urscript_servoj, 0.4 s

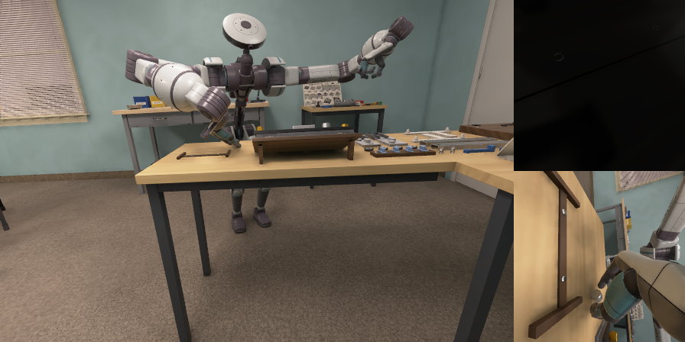R joints 134 45 -116 85 -35 104 -1, 644 -216 785, -31 64 -70, -93 -37 7, 22, tips 21 29 153, 22 87 155, 9 54 93. L joints 128 86 -71 93 131 -114 -86, 521 570 1018, -1 0 -100, 33 94 0, 4, tips 25 -41 134, 26 -75 135, 9 -54 93. Torso joints 265. Base. Camera 1579 -406 969, -91 28 -31, 31 95 -5
servoj([2.3311, 0.7817, -2.0211, 1.4788, -0.6101, 1.8215, -0.0204]) # right
rq_move(209) # right
set_thumb([0.021, 0.029, 0.153]) # right
set_index([0.022, 0.087, 0.155]) # right
set_middle([0.009, 0.054, 0.093]) # right
servoj([2.2425, 1.5072, -1.2431, 1.6266, 2.2888, -1.9842, -1.5076]) # left
rq_move(247) # left
set_thumb([0.025, -0.041, 0.134]) # left
set_index([0.026, -0.075, 0.135]) # left
set_middle([0.009, -0.054, 0.093]) # left
set_torso([0.265])
set_base([0.000, 0.000, 0.0000])

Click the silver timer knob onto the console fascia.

servoj([2.3270, 0.7808, -2.0210, 1.4770, -0.6126, 1.8200, -0.0229]) # right
set_middle([0.009, 0.054, 0.092]) # right
set_thumb([0.025, -0.040, 0.134]) # left
set_middle([0.009, -0.055, 0.092]) # left
set_base([0.000, 0.000, 0.0001])
